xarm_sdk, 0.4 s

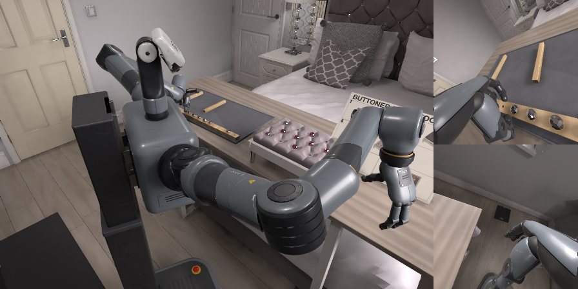R 514 -393 243, 2 45 -89, 0 -89 -45, 96, tips 17 -13 122, 29 102 125, 6 107 124, -18 107 121. L 311 649 55, 0 1 -100, -34 -94 -1, 15, tips 18 -24 108, 26 -68 109, 6 -44 75, -13 -40 67. Base. Camera -55 -713 767, 31 77 -56, 92 -38 -2
right.set_servo_cartesian([514.2, -393.4, 243.4, -153.4, -0.7, -0.6])
right.set_gripper_position(850)
right.move_thumb(17.3, -13.1, 121.8)
right.move_index(28.6, 101.9, 124.8)
right.move_middle(5.6, 106.8, 124.4)
right.move_ring(-18.0, 106.9, 120.7)
left.set_servo_cartesian([311.0, 648.9, 55.0, -179.6, 0.1, -19.8])
left.set_gripper_position(137)
left.move_thumb(17.7, -24.1, 107.6)
left.move_index(25.9, -68.2, 109.4)
left.move_middle(5.6, -44.0, 74.6)
left.move_ring(-13.1, -40.2, 66.7)
base.move(0.0, 0.0, 0.0)

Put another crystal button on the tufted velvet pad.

right.set_servo_cartesian([514.5, -393.2, 243.3, -153.4, -0.7, -0.6])
right.move_thumb(17.0, -12.6, 121.7)
right.move_index(29.2, 105.1, 122.9)
right.move_ring(-17.5, 106.9, 120.7)
left.set_servo_cartesian([316.6, 651.2, 35.3, -180.3, 0.3, -20.4])
left.set_gripper_position(139)
left.move_thumb(17.6, -24.1, 107.5)
left.move_index(25.4, -68.3, 109.3)
left.move_middle(5.6, -43.8, 74.4)
left.move_ring(-13.2, -40.2, 66.4)
